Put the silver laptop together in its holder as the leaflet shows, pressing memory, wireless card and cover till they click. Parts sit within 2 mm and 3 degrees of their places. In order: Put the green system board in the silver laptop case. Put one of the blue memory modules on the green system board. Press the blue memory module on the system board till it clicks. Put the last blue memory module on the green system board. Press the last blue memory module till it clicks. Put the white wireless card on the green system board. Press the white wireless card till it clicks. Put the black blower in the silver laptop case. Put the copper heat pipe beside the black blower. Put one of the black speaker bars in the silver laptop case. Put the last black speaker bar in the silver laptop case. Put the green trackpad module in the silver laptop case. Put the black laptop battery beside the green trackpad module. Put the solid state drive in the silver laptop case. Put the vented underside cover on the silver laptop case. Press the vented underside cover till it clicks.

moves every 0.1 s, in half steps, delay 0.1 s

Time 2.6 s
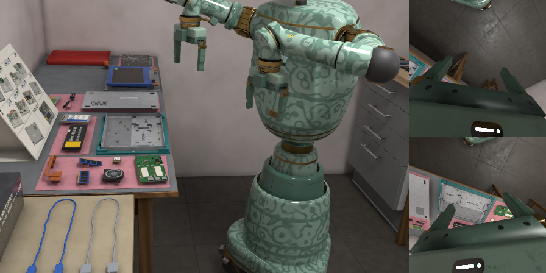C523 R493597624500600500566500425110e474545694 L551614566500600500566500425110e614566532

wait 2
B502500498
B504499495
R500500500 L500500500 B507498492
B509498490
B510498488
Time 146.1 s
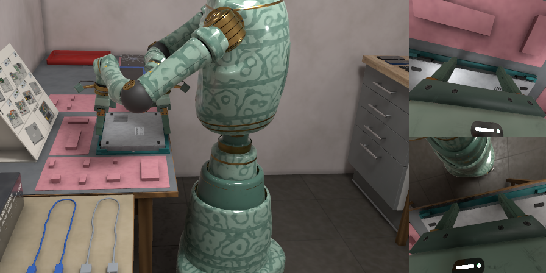C523 R476655628515599501514499401090e461606699 L417655619485599497486500599090e460603557

R496478498500500502500 L506476502500500498500
R484482497498500508500 L516482503502500492500
R474494497499500514500e498498498 L528494505501500486500
R466500498499500516500e500502498 L534498504501500484500
R468502496499500516500e500500498 L534502504503500486500
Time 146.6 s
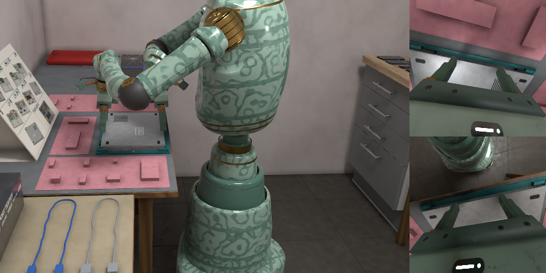C523 R472652627508600500514499401090e460604699 L422652620492600498486501599090e459601557

R478506497499500512500 L524508503502500490500
R490512498500500508500 L514514501502500492500
R496516500 L506514502
R500516500 L502514500
R500514500 L502516500
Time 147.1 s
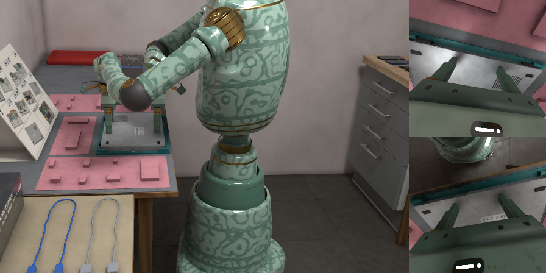C523 R467654626500600499514499401090e460605698 L426654620499600500486500599090e459602556

R500518502 L502520500
R500518502 L502520500
hold
hold
R498504502 L504504500
R492488502 L506486496
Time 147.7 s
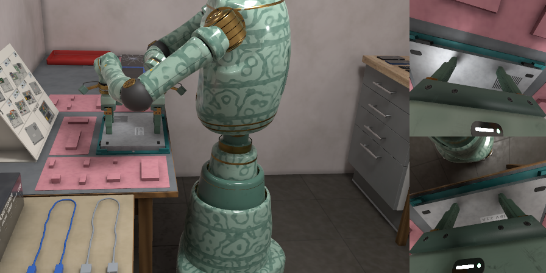C523 R467654626500600499514499401090e460605698 L426654620499600500486500599090e459602556

R485464511500500500500 L509462482e501482478
R483444523498500500520 L510440461500500502519e504468462
R476448545 L513442437e515462441
R469458566 L514452417e528460426
R468462578e488474575 L515456405e540460422
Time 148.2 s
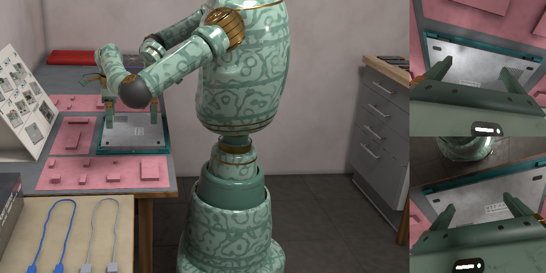C523 R463645632500600499514499401110e456599704 L428644612498600500486500599109e461596548

R466458584e492470582 L515454399e548456422
R464458588e496468584 L515452399e554454427
R464460590e502466584 L515456405
R464462588e508468582 L514464421
R468464582e512470574 L511472441
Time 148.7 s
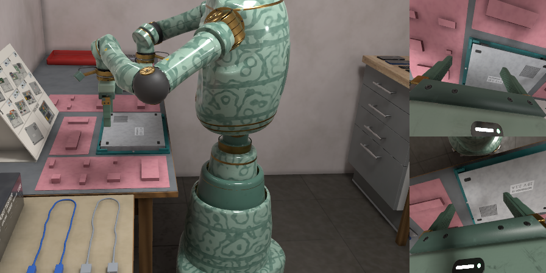C523 R453634654500600498514499401110e454591727 L432632586498600500486500599109e474585527

R475472563e513476555 L506484464
R482480545e510482538 L501492482
R489488529502500500500 L500498492
R495494514
hold
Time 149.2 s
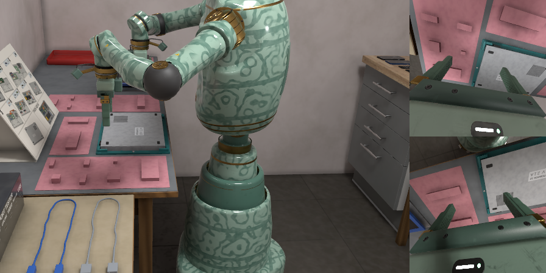C523 R447628669500600499514499401110e457585741 L434628577499600500487500599109e480580522

R500500502 L502498500
hold
hold
hold
hold
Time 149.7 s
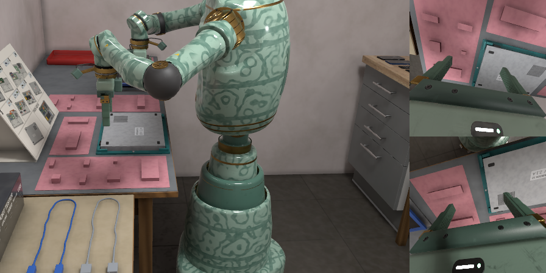C523 R447627670500600499514499401110e457585741 L434627577499600500486500599109e480580522

hold
hold
hold
hold
hold
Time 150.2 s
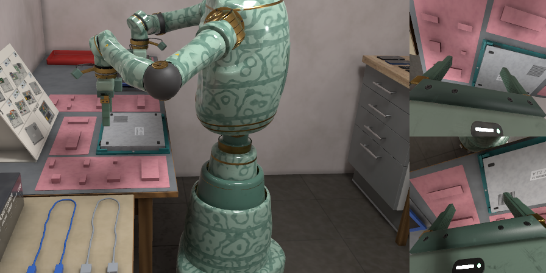C523 R447627670500600499514499401110e457585741 L434627577499600500486500599109e480580522

done
